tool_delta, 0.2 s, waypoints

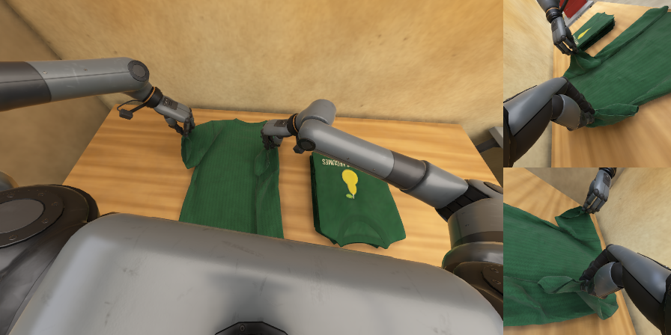R 64 509 361, -6 100 2, -86 -6 51, 0, tips 15 39 124, 24 50 125, 6 50 125, -13 48 121. L -247 485 404, -9 100 0, -100 -9 -2, 0, tips 16 -39 124, 24 -51 125, 6 -50 125, -13 -48 121. Base. Head 9 62. Camera 642, 0 88 47, 100 0 0

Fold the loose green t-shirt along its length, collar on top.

R496537499509499511500t508541477i498475486m500486492r499501500 L500500500501500500500t507459477i498526486m500513493r500500500 B500500500 E500498
